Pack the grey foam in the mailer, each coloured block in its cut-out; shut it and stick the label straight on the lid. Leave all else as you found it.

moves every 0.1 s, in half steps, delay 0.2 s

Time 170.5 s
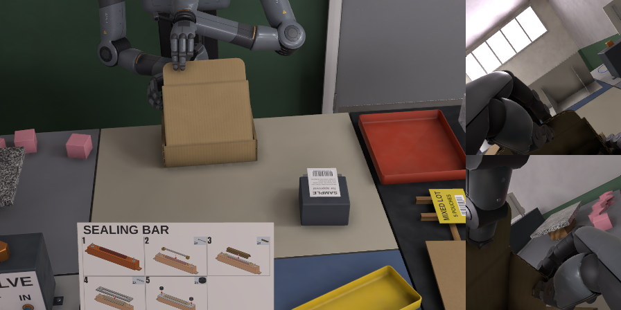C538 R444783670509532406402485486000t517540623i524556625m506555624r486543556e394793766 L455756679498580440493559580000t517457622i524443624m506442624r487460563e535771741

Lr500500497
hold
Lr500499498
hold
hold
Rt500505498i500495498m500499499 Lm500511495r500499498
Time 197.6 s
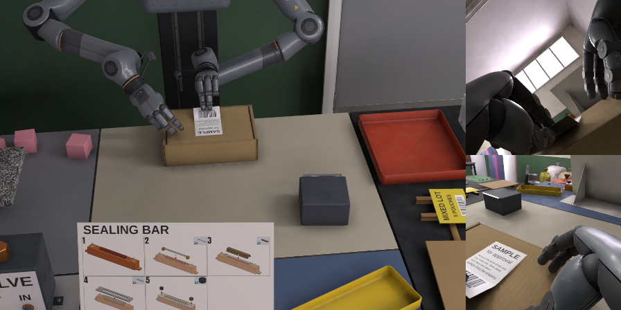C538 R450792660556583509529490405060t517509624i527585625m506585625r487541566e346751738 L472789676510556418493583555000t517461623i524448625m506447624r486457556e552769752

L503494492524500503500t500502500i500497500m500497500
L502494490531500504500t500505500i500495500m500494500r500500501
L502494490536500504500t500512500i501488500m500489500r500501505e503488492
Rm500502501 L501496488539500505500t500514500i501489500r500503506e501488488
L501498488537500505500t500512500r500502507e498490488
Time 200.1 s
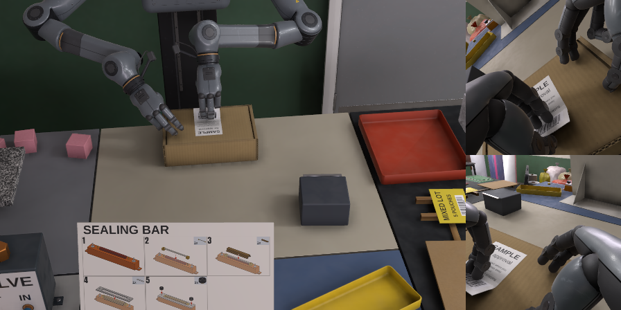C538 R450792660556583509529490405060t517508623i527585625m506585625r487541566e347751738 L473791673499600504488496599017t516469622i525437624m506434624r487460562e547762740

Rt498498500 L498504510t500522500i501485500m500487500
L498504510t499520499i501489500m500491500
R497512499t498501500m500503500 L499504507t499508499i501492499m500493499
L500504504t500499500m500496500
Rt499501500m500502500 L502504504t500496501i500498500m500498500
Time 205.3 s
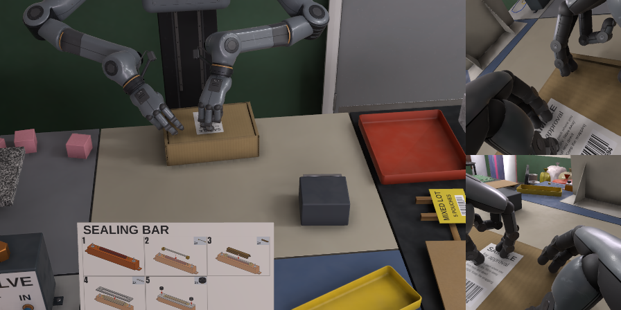C538 R450792661556583509529490405059t517509624i527585625m506585624r487541566e347751738 L475791659499600501531499595022t517473623i525434625m506434625r487460567e552756740

hold
Rm500498501
hold
Rm500499501 L498508501i500497501
Rt498501500m500499500 L497500504
L498490513m500497501
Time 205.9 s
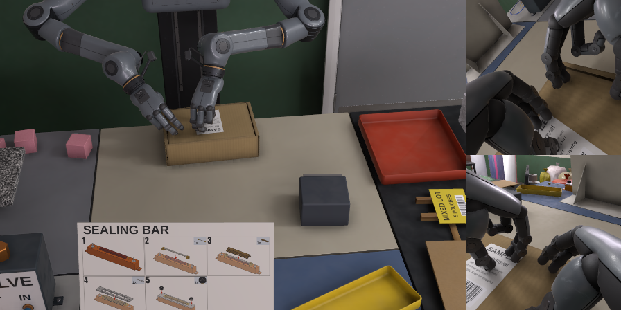C538 R450792661556583509529490405059t517509624i527585625m506584625r487541566e347751738 L470791659500600501531499595022t517473623i525433624m506435624r487460567e549756737

L494484532i500500501m500498501
Rt498501500m500500501 L492484554i500502500m500501500
L491492568i500503499m500502499
Rm500501501 L492498570
Rm500501500 L493506560
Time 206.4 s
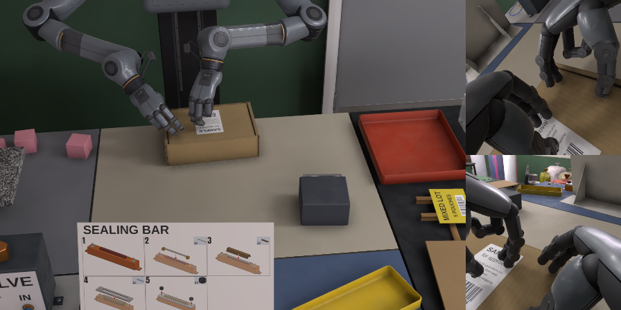C538 R450792661556582509529490405060t517508624i527585625m506584625r487541566e347751738 L469788666500600502531498595025t517473623i525431626m506432626r487460567e551757739

L495512546
Rm500501500 L499520528
Rt498500500m500501500 L505526513
Rt498500499 L516518505
L529508503
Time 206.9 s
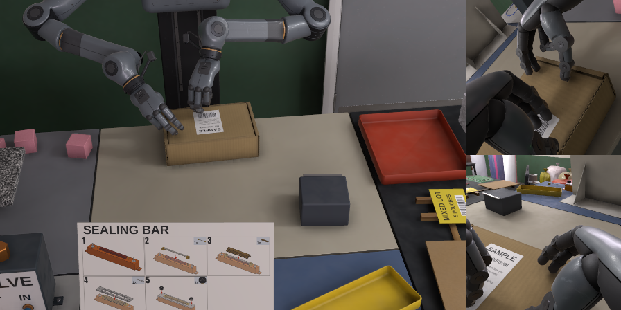C538 R450792661556582509529490405059t517509624i527585625m506585625r487541566e347751738 L468790681500600502531498595023t517473623i525434624m506434624r487460567e554760746

L538508503
Rt498499500m500501501 L539508502e527484522
L536508504
L529506503i500500501m500500501
L518506500
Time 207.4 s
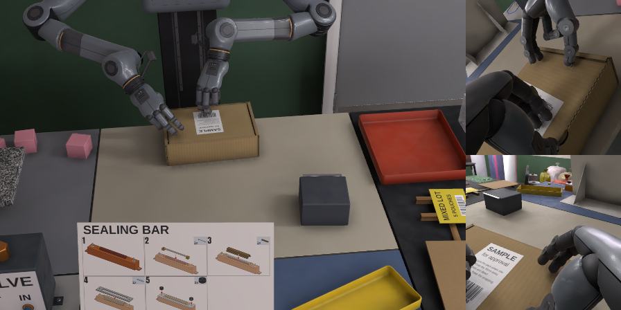C538 R450792661556582509529490405060t517509623i527585625m506585624r487541566e347751738 L474792682499600501531499595022t517473623i525434624m506434624r487460567e560759751

hold
Rm500502501 L504508498
Lm500499500
R499510498 L504506498t500502500i500497500m500496500
R499502498 L503498496t500508500i501491500m500490500
R497488499t498498501 L503486496t500513500i502484499m500485500
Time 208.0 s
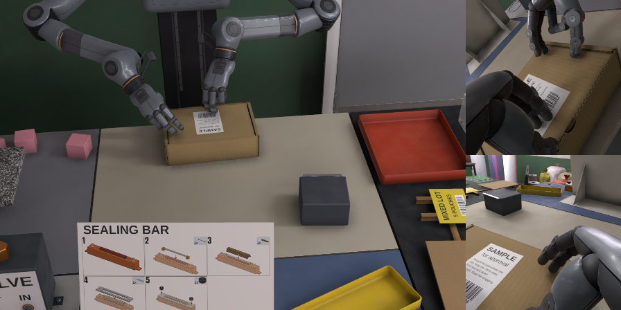C538 R450792661556582508529490405060t517509623i527585625m506585625r487541566e347751738 L478791683499600501531499595022t517473623i525434625m506434625r487460567e563757754

R493462499m500502500 L506462499t500517500i502481499m500483500
R484438499t501500500m500500499 L515444508i501489500m500489500
R460430501e467436506 L540446524m500495500
R440436502m500499500 L560458536
R447456503 L556474534i500501500
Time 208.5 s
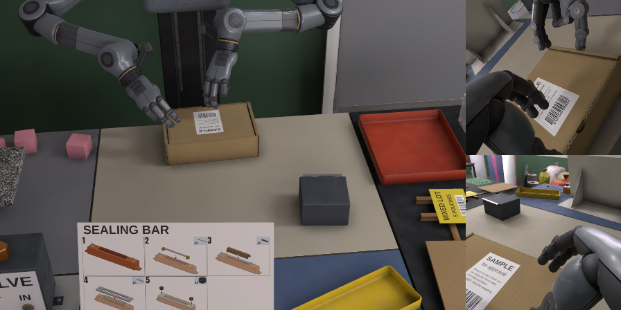C538 R447783660556583509529491405062t516507624i527585625m506586625r487541566e344747738 L481783684500600502531498595060t517491624i527414625m506415625r487460567e564754753

R464472501t501500500 L540482524
R474484498 L532488517
R478484496 L525488514e510500531
R477484499 L524488515500502500500e468590537
R483486502 L526486516e413670541
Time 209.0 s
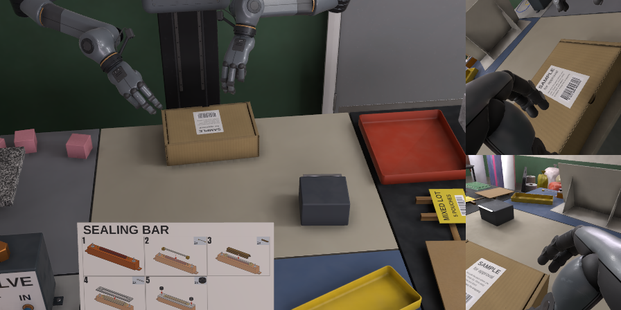C538 R436773660556583509529491405061t517508624i527585625m506586625r487541566e337734743 L493777691500600502531498595061t517492623i527415625m506414625r487460567e574746765

R488492502 L533488516500498500500e368684538
R491494500 L533488516e348648526
R490494498 L532490517e340610514
R493494499 L529490516e346576500
R496496500 L533486519e341552486
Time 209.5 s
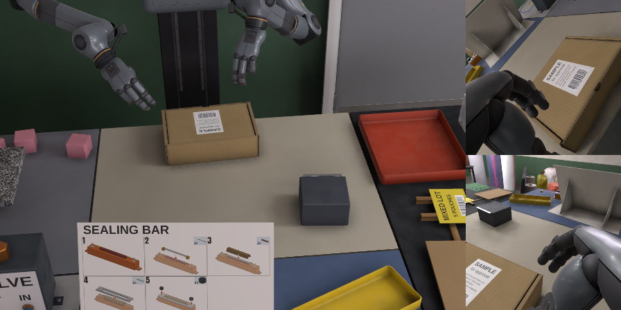C538 R432770661556583509529491405061t517508624i527585625m506586625r487541566e335729745 L501773695499600501531499595061t517492623i527415625m506414625r487460567e551780775

L535488520e361528481
L520494512e420508486
L505498504
hold
L500500500502500499500
